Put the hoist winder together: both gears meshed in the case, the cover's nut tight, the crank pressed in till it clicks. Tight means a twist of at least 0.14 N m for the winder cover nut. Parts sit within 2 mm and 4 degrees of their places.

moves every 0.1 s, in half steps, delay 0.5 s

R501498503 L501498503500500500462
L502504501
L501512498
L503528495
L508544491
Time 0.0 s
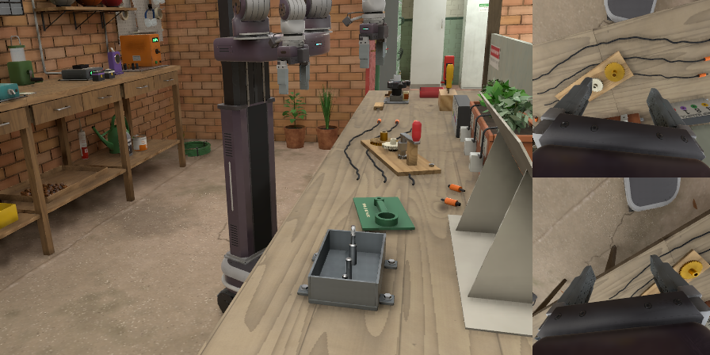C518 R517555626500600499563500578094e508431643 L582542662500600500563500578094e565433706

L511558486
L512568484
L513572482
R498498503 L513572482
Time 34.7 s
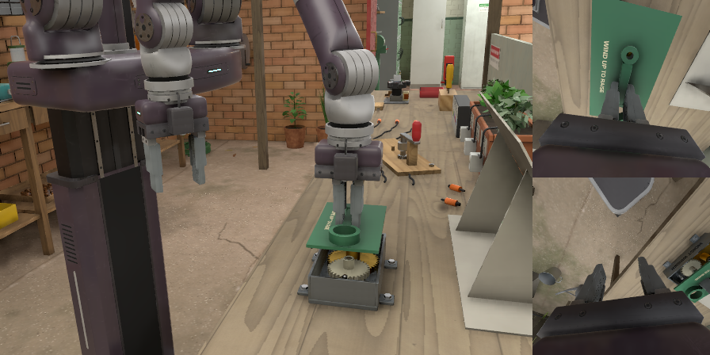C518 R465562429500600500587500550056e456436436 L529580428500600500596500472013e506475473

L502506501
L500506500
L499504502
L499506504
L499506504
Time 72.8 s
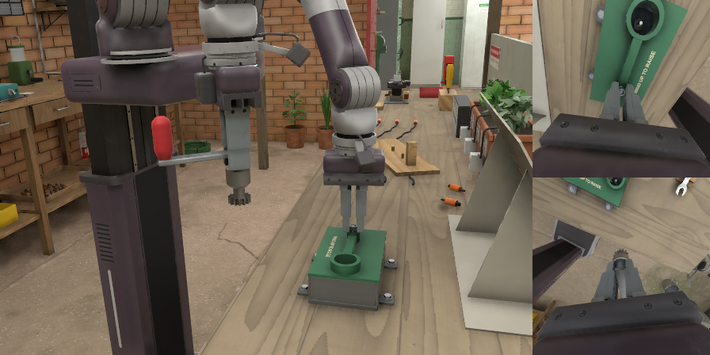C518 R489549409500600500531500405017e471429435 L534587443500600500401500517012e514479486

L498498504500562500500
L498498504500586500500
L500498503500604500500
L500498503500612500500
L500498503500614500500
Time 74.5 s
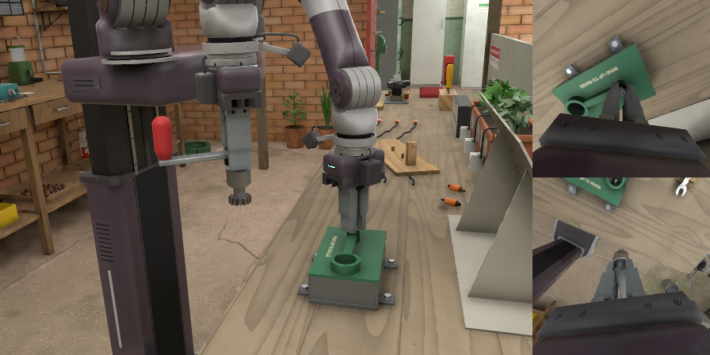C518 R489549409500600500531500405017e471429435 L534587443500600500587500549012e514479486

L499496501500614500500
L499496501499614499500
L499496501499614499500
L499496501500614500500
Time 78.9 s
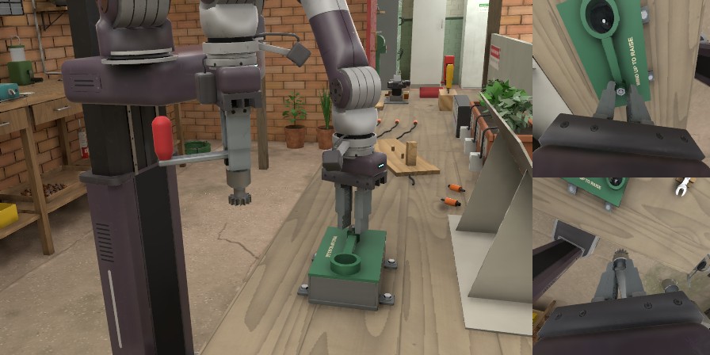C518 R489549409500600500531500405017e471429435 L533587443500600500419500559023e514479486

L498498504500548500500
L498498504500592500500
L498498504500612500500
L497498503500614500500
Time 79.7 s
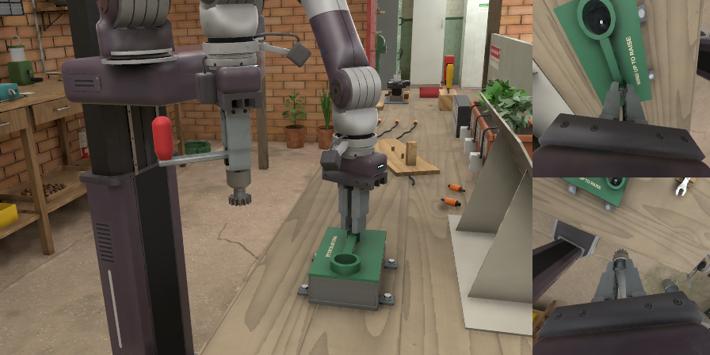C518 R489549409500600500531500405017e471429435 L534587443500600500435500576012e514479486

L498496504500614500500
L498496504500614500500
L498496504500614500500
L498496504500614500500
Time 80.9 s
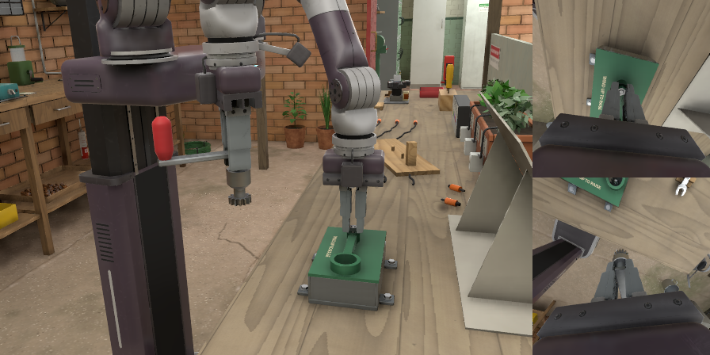C518 R489549409500600500531500405017e470429435 L534588443500600500594500466012e514479487

L500496503500614500500
L500496503500616500500
L500496503500616500500
L500496503500606500500
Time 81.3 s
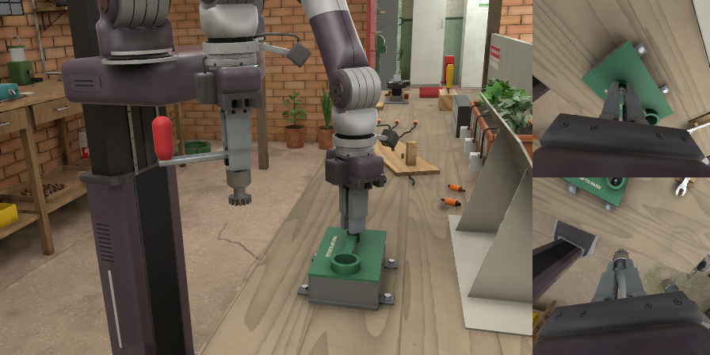C518 R489549409500600500531500405017e470429435 L533588443500600500535500406012e514479487

L500496503500566500500
L500496503500524500500
hold
hold
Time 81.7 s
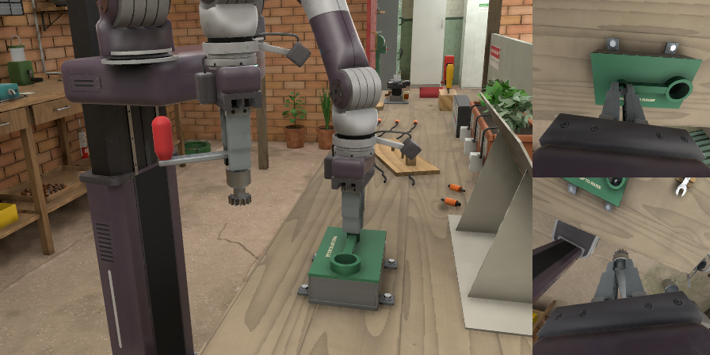C518 R489549409500600500531500405017e471429435 L533588443500600500451500413012e514480487

hold
hold
L500496503499494499511
L500496503499482499500
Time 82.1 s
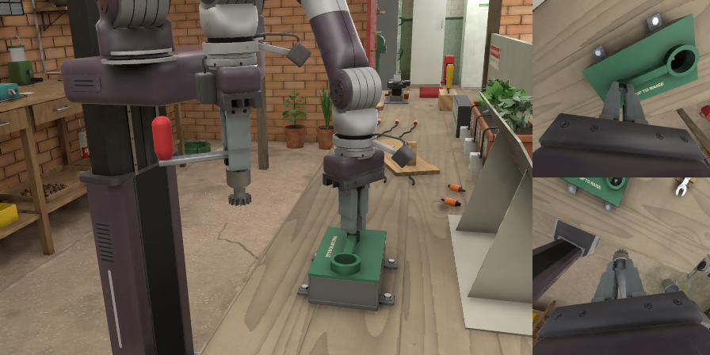C518 R489549409500600500531500405017e471429435 L534588443499600500420500439012e514480487

L498498504500446500500
L497498503500410500500
L499498501500394500500
L500498503500392500500
L498498504500392500500
L498498504500390500500
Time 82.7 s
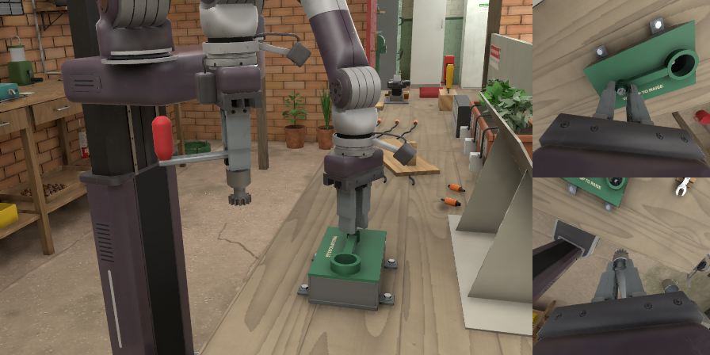C518 R489549409500600500531500405017e471429435 L534587443500600500428500431023e514479487

L499498501500390500500
L499498501500392500500
L500498503500392500500
L498498504500392500500
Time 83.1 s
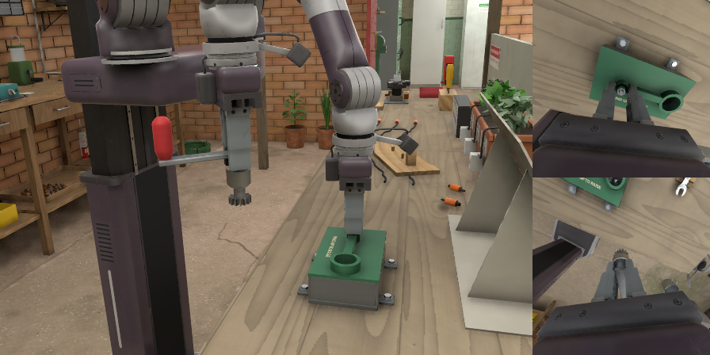C518 R489549409500600500531500405017e471429435 L534587443500600500499500400023e514480487

L498498504500392500500
L500498503500392500500
L500498503500390500500
L499498501500390500500
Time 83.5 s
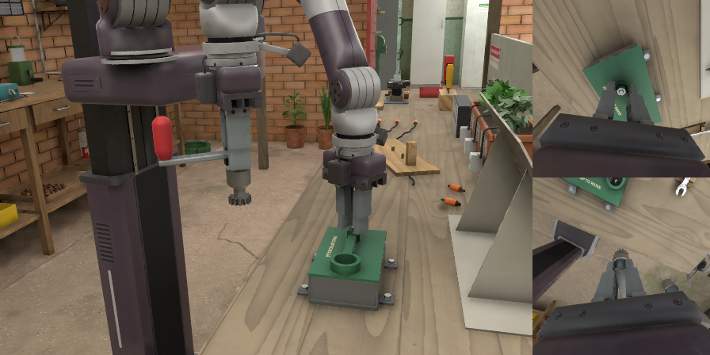C518 R489549409500600500531500405017e471429435 L534587443500600500573500431023e514480487

L497498503500392500500
L498498504499392499500
L500498503499392499500
L499498501500392500500
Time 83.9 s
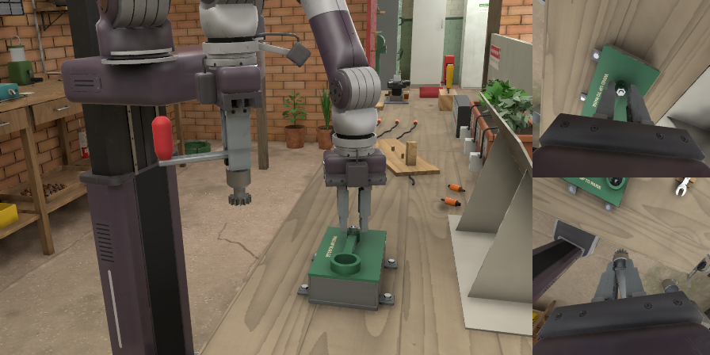C518 R489549409500600500531500405017e471429435 L534587443500600500600500507023e514480487

L499498501500392500500
L500498503500390500500
L498498504499390501500
L498498504499392499500
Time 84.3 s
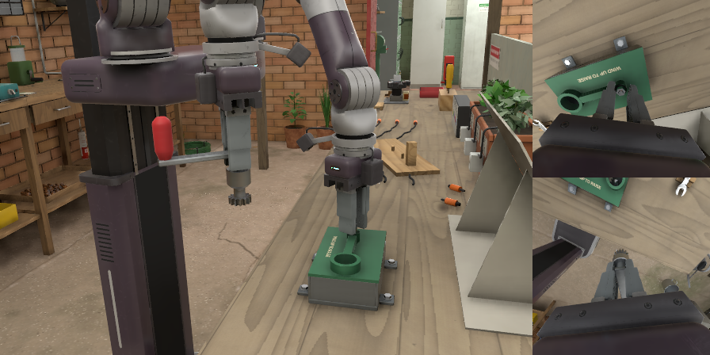C518 R489549409500600500531500405017e471429435 L534588443501600500562499578023e514480487

L500498503499392499500
L499496501500394500500
L499496501500412500500
L500498503500434500477
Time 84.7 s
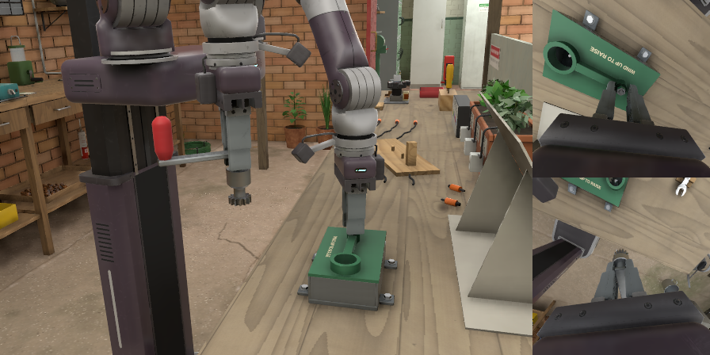C518 R489549409500600500531500405017e471429435 L534588443500600501485499599023e514480487

L498498504500464500500
hold
hold
L497498503499508499500
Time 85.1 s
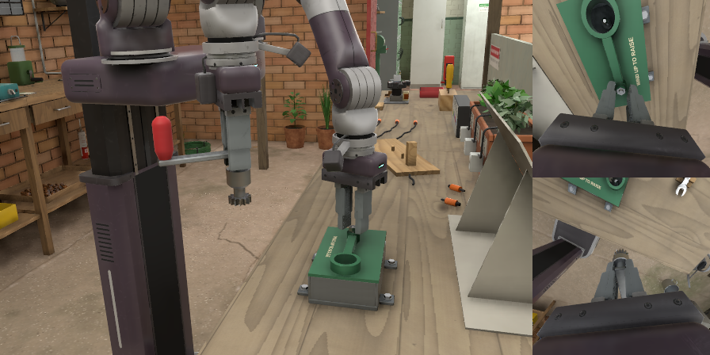C518 R489549409500600500531500405017e471429435 L534587443500600501419499558023e514480487

L497498503500548500500
L497498503500592500500
L497498503500612500500
L497498503501614501500
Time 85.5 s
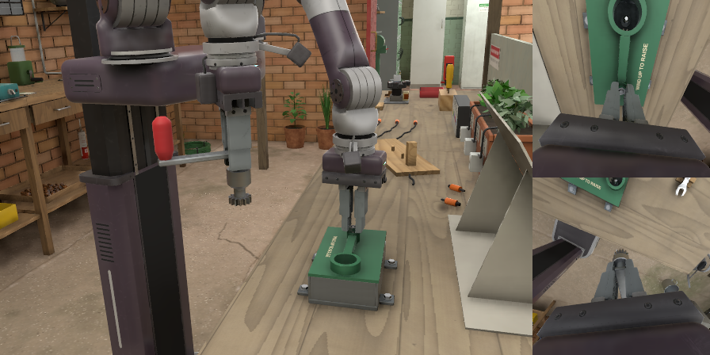C518 R489549409500600500531500405017e471429435 L534587443500600501408500538012e514480487

L497498503501616501500
L497498503500616500500
L498498504500616500500
L498498504501616501500
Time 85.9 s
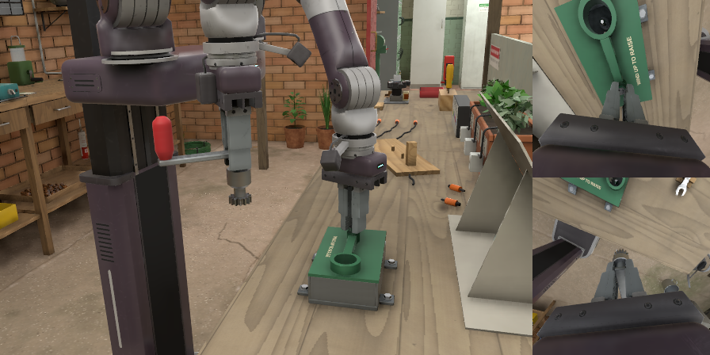C518 R489549409500600500531500405017e471429435 L534587443500600500434500575012e514480487

L498498504501614501500
L498498504500614500500
L498498504500614500500
L498498504500616500500
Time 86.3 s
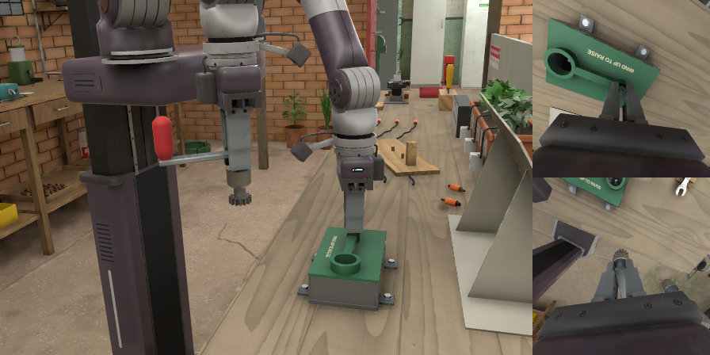C518 R489549409500600500531500405017e470429435 L534587443501600500516500599012e514480487

L498498504500616500500
L498498504500614500500
L498498504501614499500
L498496504501614499500
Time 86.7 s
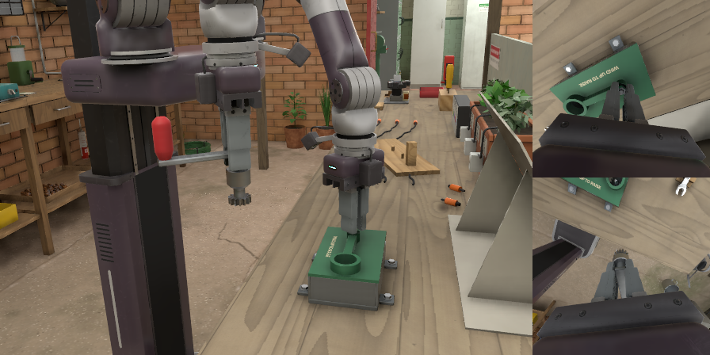C518 R489549409500600500531500405017e470429435 L534588443500600500586500552012e514480487

L498496504500614500500
L498496504500616500500
L500496506500616500500
L498496504500614500500
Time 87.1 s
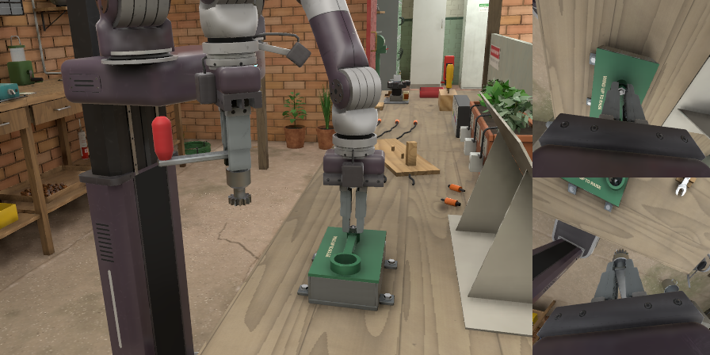C518 R489549409500600500531500405017e470429435 L534588443500600500595500467012e514480487

L500496503500614500500
L500496503500614500500
L500496503499614501500
L500496503499608501500
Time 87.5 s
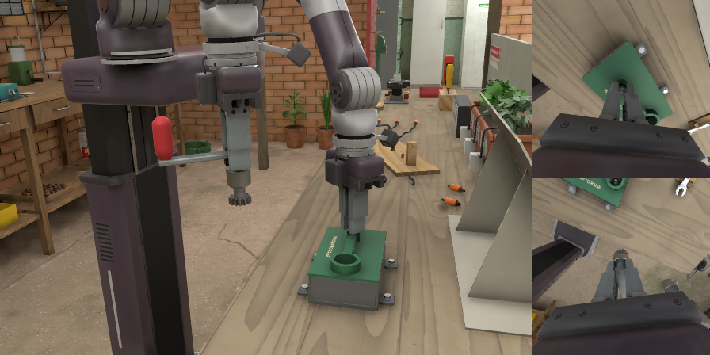C518 R489549409500600500531500405017e471429435 L533588443500600500536500407012e514480487

L500496503499568499500
hold
hold
L500496503500500500500
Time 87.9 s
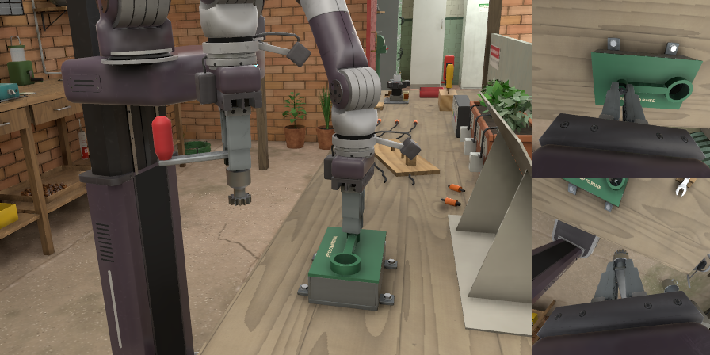C518 R489549409500600500531500405017e471429435 L533588443500600501452500412012e514480487

hold
hold
hold
hold
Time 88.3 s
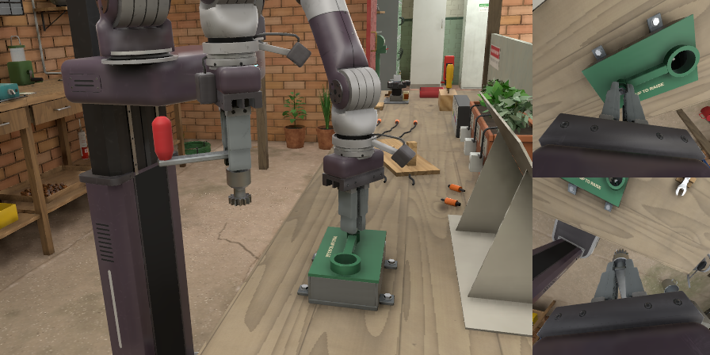C518 R489549409500600500531500405017e471429435 L534588443500600500421500439012e514480487

L500496503500494500511
L500496503500482500500
L498498504500446500500
L498502504500410500500
L499500501500394500500
L499498501500392500500
L498498504500392500500
L498498504500390500500
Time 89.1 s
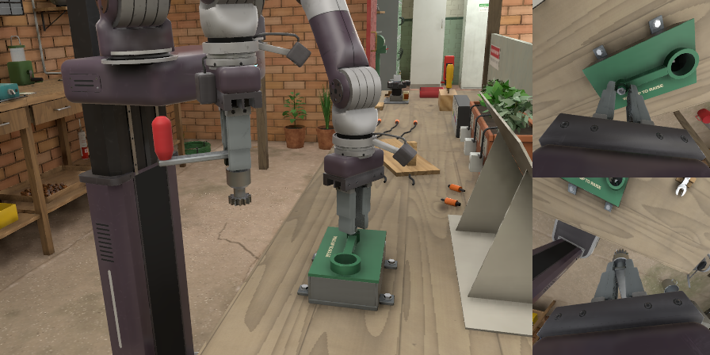C518 R489549409500600500531500405017e471429435 L534587443500600500425500434023e514480487

L500498503500390500500
L499498501500392500500
L497498503500392500500
L498498504500392500500
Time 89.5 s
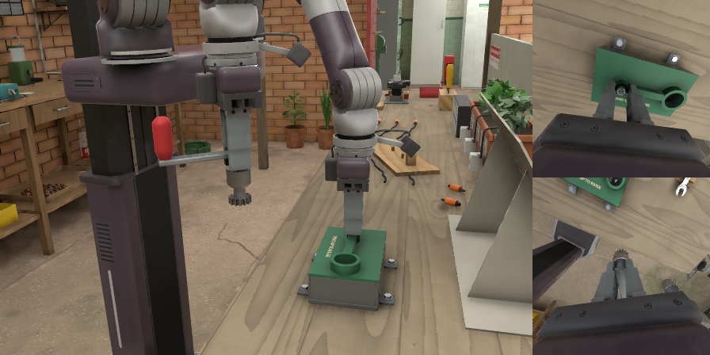C518 R489549409500600500531500405017e471429435 L534588443500600500489500401023e514480487

L500498503500392500500
L500498503500390500500
L500498503500390500500
L497498503500392500500
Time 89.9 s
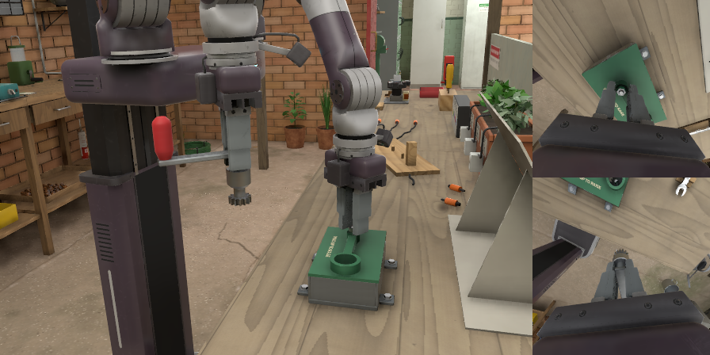C518 R489549409500600500531500405017e471429435 L534588443500600500566500425023e514480487

L497498503500392500500
L500498503500390500500
L500498503500392500500
L500498503500392500500
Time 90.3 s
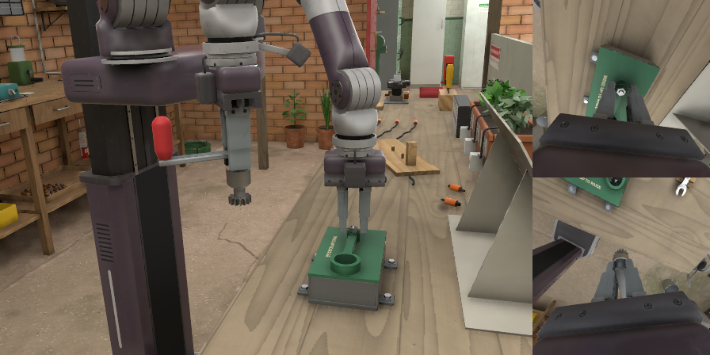C518 R489549409500600500531500405017e471429435 L534588443500600500600500498023e514480487

L499498501500392500500
L499498501500392500500
L498498504499392499500
L498498504499390499500
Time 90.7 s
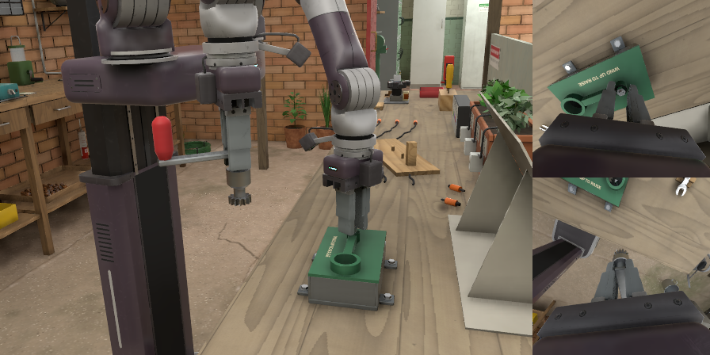C518 R489549409500600500531500405017e471429435 L534588443500600500569500572023e514480487

L499498501500390500500
L499498501500396500500
L500498503500412500500
L500498503500434500477
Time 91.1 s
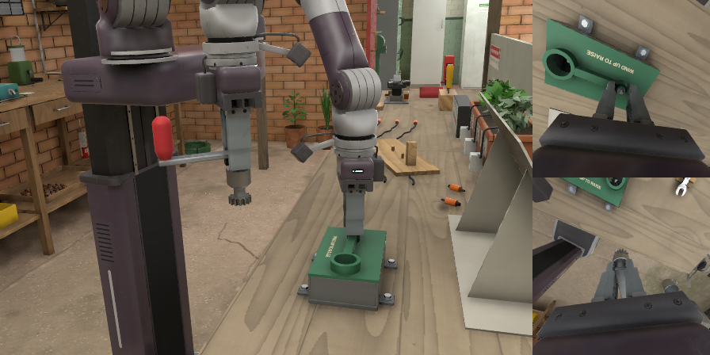C518 R489549409500600500531500405017e471429435 L534588443500600501494499600023e514480487

L500498503499464499500
hold
hold
L497496503500508500500
